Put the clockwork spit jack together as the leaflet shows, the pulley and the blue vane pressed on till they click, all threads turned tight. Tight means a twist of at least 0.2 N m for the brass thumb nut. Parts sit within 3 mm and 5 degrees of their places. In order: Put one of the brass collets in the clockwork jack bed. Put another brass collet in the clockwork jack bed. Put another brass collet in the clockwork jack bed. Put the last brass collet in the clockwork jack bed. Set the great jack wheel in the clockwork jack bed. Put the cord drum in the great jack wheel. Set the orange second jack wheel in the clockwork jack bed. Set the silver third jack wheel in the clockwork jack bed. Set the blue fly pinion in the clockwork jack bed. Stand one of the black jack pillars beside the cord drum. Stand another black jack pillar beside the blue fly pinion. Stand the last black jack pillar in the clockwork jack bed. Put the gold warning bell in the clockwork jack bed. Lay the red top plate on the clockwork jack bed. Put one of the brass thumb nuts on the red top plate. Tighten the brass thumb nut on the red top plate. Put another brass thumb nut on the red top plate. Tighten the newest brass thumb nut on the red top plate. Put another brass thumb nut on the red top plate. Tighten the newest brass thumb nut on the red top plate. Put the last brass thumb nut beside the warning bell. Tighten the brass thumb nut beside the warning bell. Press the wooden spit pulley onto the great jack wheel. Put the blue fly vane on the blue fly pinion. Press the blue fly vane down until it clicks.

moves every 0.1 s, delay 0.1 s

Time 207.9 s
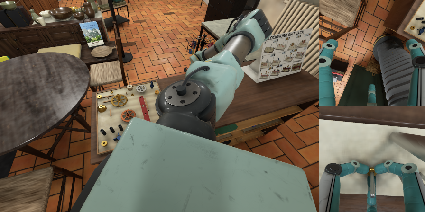C553 R551657398500600500599500490014t500484632i514507632m487507632e570545356 L384569258500600500534500594142t500582647i571459647m429459647e391517187 E429553

Rt500496500i504502500m497502500
Rt500496500i504503500m495503500
Rt500497500
Rt500498500
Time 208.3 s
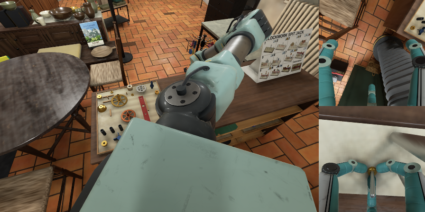C553 R551657398500600500599500490023t500480632i517509632m484509632e570545356 L384569258500600500534500594142t500582647i571459647m429459647e391517187 E429553

hold
R501496499
R501484499
R501469499
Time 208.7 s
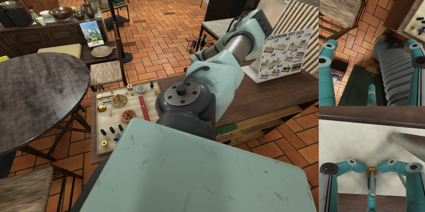C553 R551657398500600500599500490027t500478632i519511632m481511632e570545356 L384569258500600500534500594142t500582647i571459647m429459647e391517187 E429553

R500453498
R500445498
R497448499500499500500e510475486
R492457499500498500500
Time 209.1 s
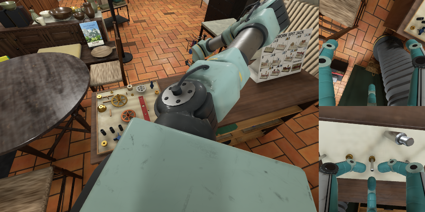C553 R551641398500600500599500490027t500478632i519511632m481511632e573536351 L384569258500600500534500594142t500582647i571459647m429459647e391517187 E429553

R481472499500497500500
R471485498500496500500
R458497497500495500500
R448504496499494501500
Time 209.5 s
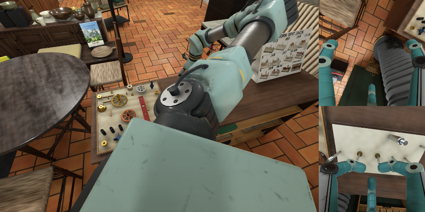C553 R543632398500600500600500494027t500478632i519511632m481511632e574531350 L384569258500600500534500594142t500582647i571459647m429459647e391517188 E429553

R439508496500493501500
R436509496500492500500e469518527
R434510496500492500500e467522527
R434510496500492500500e465524526
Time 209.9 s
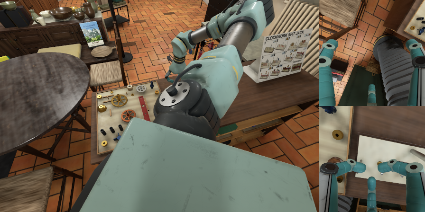C553 R523635397500600500600500503027t500478632i519511632m481511632e566534357 L384569258500600500534500594142t500582647i571459647m429459647e391517188 E429553

R435510496500492500500e463526525
R434509496500492500500
R434509497501492501500
R434509496501492501500
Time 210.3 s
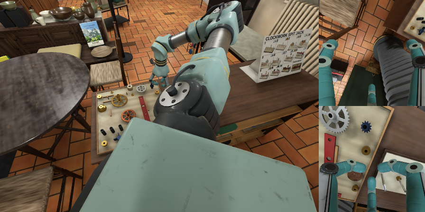C553 R500639397500600499599500512027t500478632i519511632m481511632e554542366 L385569258500600500534500594142t500582647i571459647m429459647e391517187 E429553

R435510496501492500500
R434509496500492500500
R435509496500492500500
R438509496500493501500
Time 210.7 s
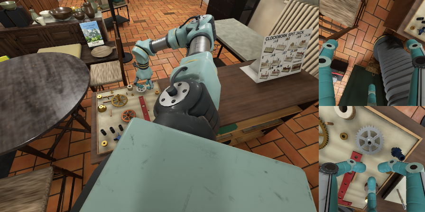C553 R477643396500600500598500522027t500478632i519511632m481511632e538552372 L385569258500600500534500594142t500582647i571459647m429459647e391517187 E429553

R448510496501494501500
R459512497501495500500
R474518498501496500500
R485522498500497500500
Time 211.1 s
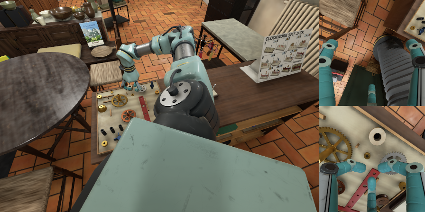C553 R459648395500600500596500529027t500478632i519511632m481511632e523562375 L385569258500600500534500594142t500582647i571459647m429459647e392517187 E429553

R495517499
R498508499
R500501499501499501500
hold
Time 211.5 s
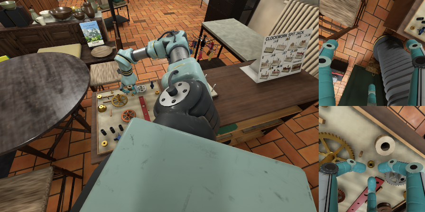C553 R456653396500600499595500531027t500478632i519511632m481511632e518566374 L385569258500600500534500594142t500582647i571459647m429459647e392517187 E429553

hold
R502507498t500501500
R502515498t500503499i496498498m503499499
R502521498t500502500i498499500m502499500
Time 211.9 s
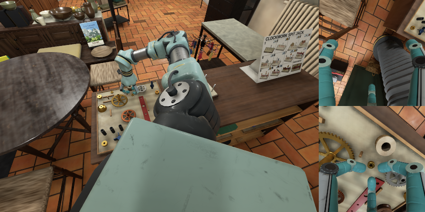C553 R456655395500600500595500531027t500479632i519511632m481511632e518566374 L385569258500600500534500594142t500582647i571459647m429459647e391517187 E429553

R501520499t500503499i496498498m504498498
R501513499t500506497i492496495m508495495
Rt500500501i501500501m500500501
Rt500498502
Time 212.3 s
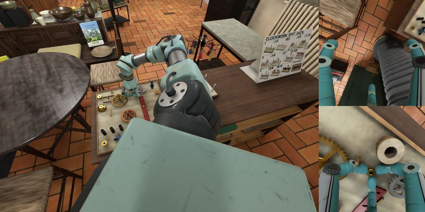C553 R457662395500600500595500531015t500484630i513508629m487508629e516569374 L385569258500600500534500594142t500582647i571459647m429459647e392517187 E429553

Rt500496503i505503504m496503504
Rt500496502m497502502
Rt500503501i498499501m502499501
Rt500505501i496498501m503498501
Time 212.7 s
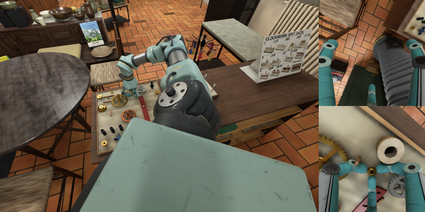C553 R457661396499600500595501531021t500481632i516509632m484509632e516569374 L385569258500600500534500594142t500582647i571459647m429459647e391517188 E429553

Rt500505500
Rt500504500i496498500m504498500
Rt500500499i499499499m501499499
Rt500502498i496498497m504498497
Rt500504496i494496495m506496495
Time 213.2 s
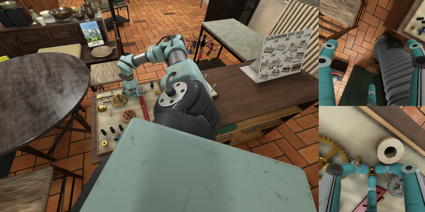C553 R457661396499600500595500531014t500485633i514508633m487508632e516569374 L385569258500600500534500594142t500582647i571459647m429459647e391517188 E429553

R501500498t500505497i493496496m507496496
R501497498m506497497
R501484498
R501469498500501500500
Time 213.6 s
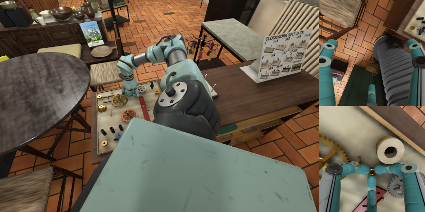C553 R457661395500600500595500531012t500486632i513507632m488507632e516569374 L385569258500600500534500594142t500582647i571459647m429459647e392517187 E429553

R502454499500506500500
R505449499500511500500
R515453500500515500500
R526461501500517500500
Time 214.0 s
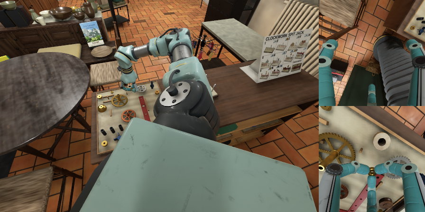C553 R458647395500600500597500524012t500486632i513507632m488507632e520564375 L385569258500600500534500594142t500582647i571459647m429459647e392517187 E429553

R540473502500519499500
R550482503500521500500
R559489503500523500500
R565491504500524500500
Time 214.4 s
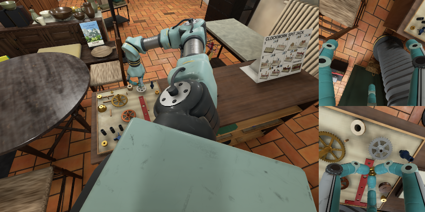C553 R471638396500600501600500500012t500486632i513507632m488507632e532556374 L385569258500600500534500594142t500582647i571459647m429459647e392517187 E429553

R568491504499525500500e545473486
R569491504499525500500e544476483
R569492504499525500500
R569492504500525500500
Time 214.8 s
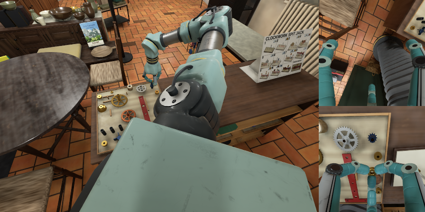C553 R494635398500600500596500471012t500486632i513507632m488507632e548546369 L385569258500600500534500594142t500582647i571459647m429459647e391517187 E429553

R570492504500525500500
R570491504500525500500
R570491504500526500500e533485476
R569491504500526499500e531490476
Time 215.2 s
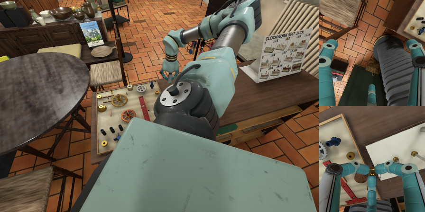C553 R518633400500600500583500444012t500486632i513507632m488507632e562537360 L385569258500600500534500594142t500582647i571459647m429459647e391517187 E429553

R569492504500525499500e528493477
R569492504500525500500e524492478
R567492504500524500500e521494480
R562493504500523500500e518497482
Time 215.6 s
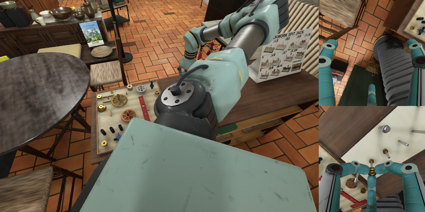C553 R542631401500600500561500421012t500486632i513507632m488507632e572533352 L384569258500600500534500594142t500582647i571459647m429459647e391517187 E429553

R554498503500521500500e514504488
R545506502500518500500
R531517501500515500500
R519523501501512499500
